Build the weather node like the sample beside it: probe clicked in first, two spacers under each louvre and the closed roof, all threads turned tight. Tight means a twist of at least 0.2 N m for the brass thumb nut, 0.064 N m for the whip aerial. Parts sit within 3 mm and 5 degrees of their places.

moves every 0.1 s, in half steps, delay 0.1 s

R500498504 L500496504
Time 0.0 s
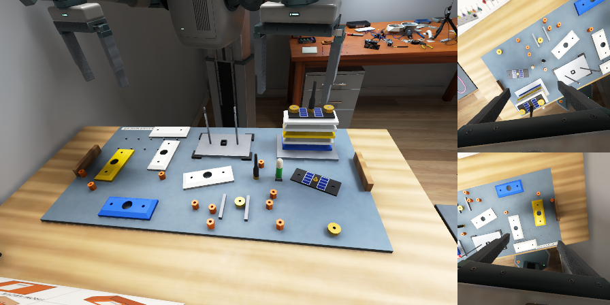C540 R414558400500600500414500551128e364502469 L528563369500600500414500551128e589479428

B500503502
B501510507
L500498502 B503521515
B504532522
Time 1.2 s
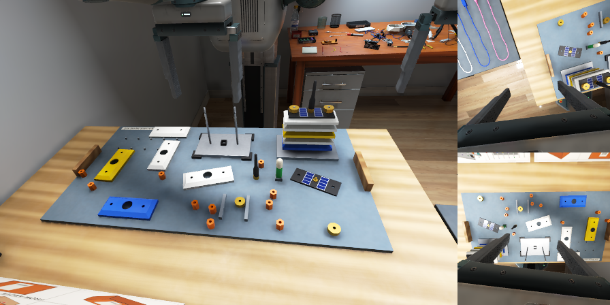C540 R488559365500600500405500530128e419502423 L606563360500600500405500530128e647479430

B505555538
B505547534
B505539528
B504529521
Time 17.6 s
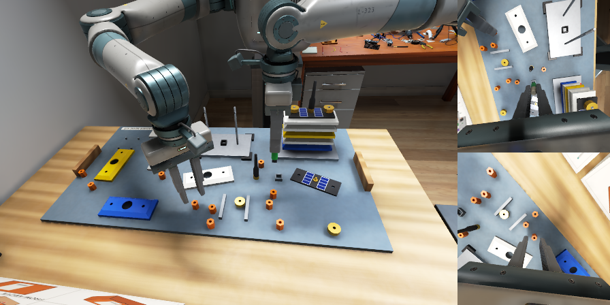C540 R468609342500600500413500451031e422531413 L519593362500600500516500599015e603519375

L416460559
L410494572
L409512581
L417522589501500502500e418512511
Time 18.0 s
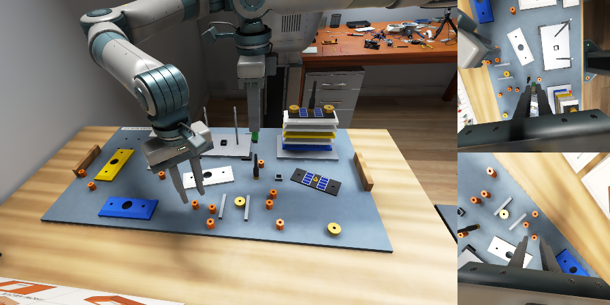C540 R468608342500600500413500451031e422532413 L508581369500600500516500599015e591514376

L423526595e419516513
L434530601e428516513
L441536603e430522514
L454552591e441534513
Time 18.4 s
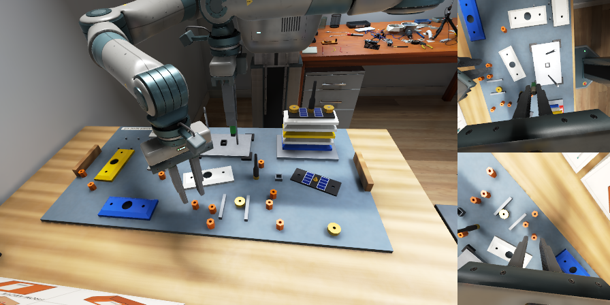C540 R468609342500600500413500451031e422531413 L495585382500600500516500599015e578515377

L467568575e451546511
L481568555e469546508
L489558539e480538504
L496536523
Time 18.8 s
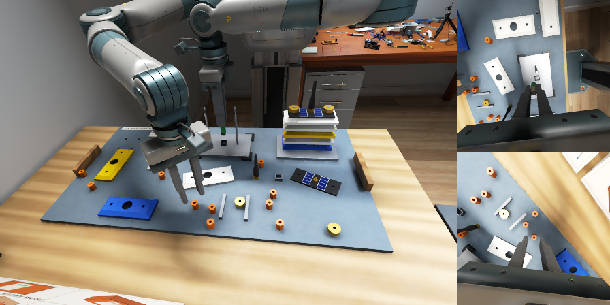C540 R468608342500600500413500451031e422531413 L487593396500600500516500599015e569520379

hold
hold
hold
hold
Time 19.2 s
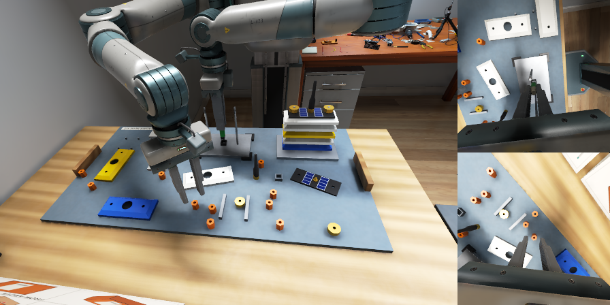C540 R468609342500600500413500451031e422531413 L486599399500600500516500599015e568523380

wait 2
R503502501498510501500 L503502501500502500500
R503506501498522501500 L503508501
R502510499498530501500 L503512501
R502512499500532500500 L503514503
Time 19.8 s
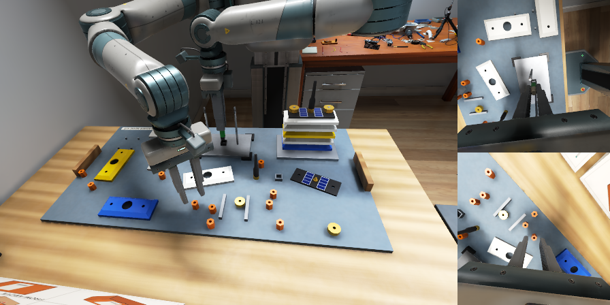C540 R468609342500600500411500454031e422531413 L486600399500600500517500599015e568523380

R502516499500524500500 L503514503
R503520501 L503514503
R503524503 L503510501
R501526504
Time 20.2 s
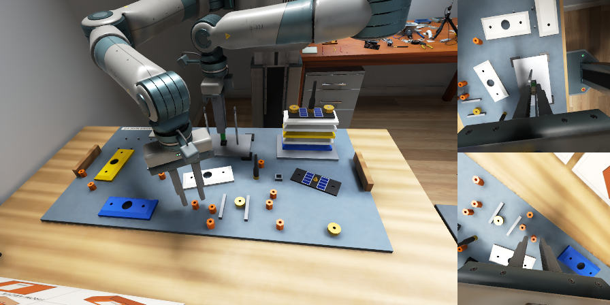C540 R468612342500600500406500467031e423533413 L486603400500600500517500599015e568525380

R501522502
R501516502
hold
R503504501
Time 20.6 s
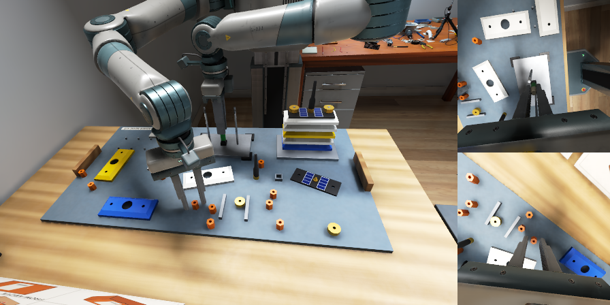C540 R468616342500600500405500468031e423535413 L486603400500600500517500599015e568526380

R503500501
hold
hold
L501506502
L501510502
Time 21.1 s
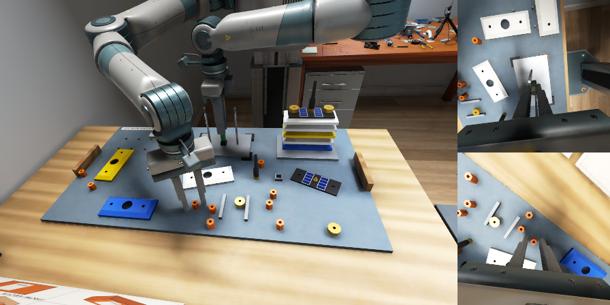C540 R468616342500600500405500468031e423536413 L486603400500600500517500599015e568526380

L501514502
L503518501
L503520501
L503522501
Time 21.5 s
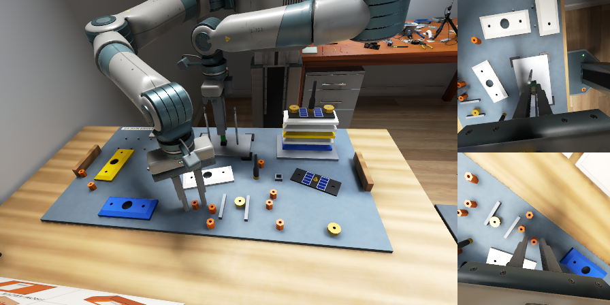C540 R468616342500600500405500468031e423536413 L486604400500600500517500599015e568526380

L503522501
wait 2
L503510501
L503506501
L503500501
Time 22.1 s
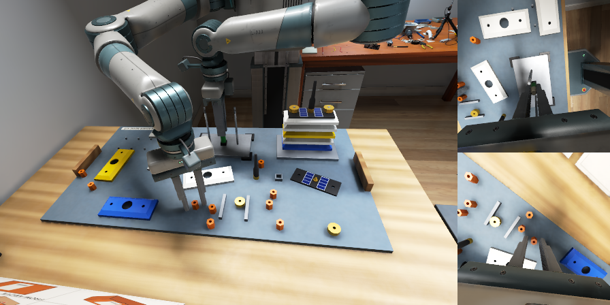C540 R468616342500600500405500468031e423536413 L486605400500600500517500599015e568527380

L503496501
L503494501
hold
hold
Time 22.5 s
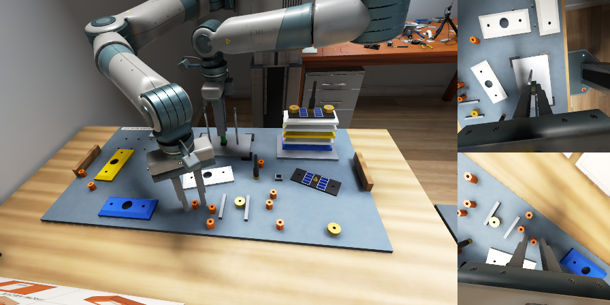C540 R468617342500600500405500468031e423536413 L486605400500600500517500599015e568527380

R503496503500500500478 L501494502498500501513
hold
hold
R501498502
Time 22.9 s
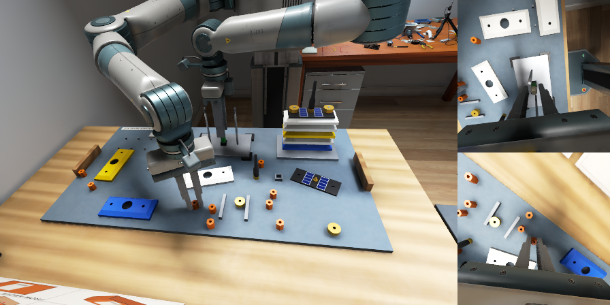C540 R468616342500600500405500468015e423536413 L486605399500600500517500599028e568527380

L503494501
L503470501
L504438500
R503492503 L509402496
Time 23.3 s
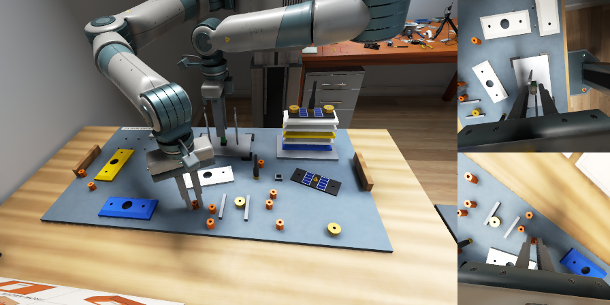C540 R468616342500600500405500468015e423536413 L486604399500600500517500599028e568526380

R503486503 L515378490e518424497
R503478503 L519376484
R501474502 L524388480
R501466502 L530420473
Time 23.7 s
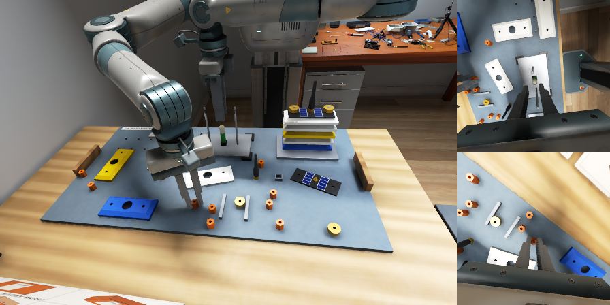C540 R468615342500600500405500468015e423535413 L487587398500600500517501599028e570516379

R501460504 L540450460
R503454512 L560482440
R505454524e489472504 L578502420
R508454542 L590524407
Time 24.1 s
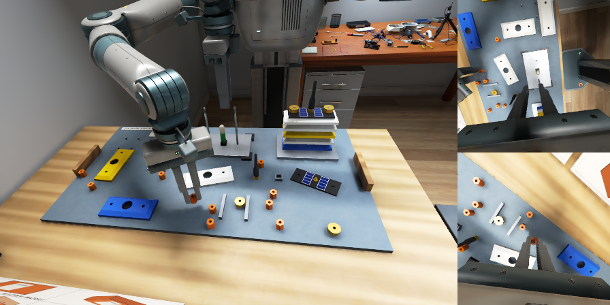C540 R468610342500600500405500468015e422532414 L493577392500600500517500599028e577510378

R509454555 L596542400
R510454565 L598554399e596540486
R508456570 L596560400e591540490
R511456571 L593560403e580534495
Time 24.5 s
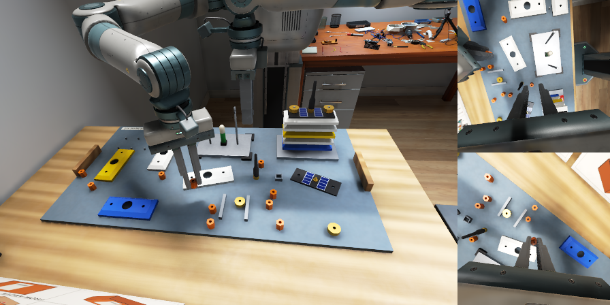C540 R469603349500600499405500468015e417528417 L507582377499600500517500599028e592515375

R509458572 L589556409
R511458571502498499500 L574548426
R510456569 L557534443
R509456572 L534520467
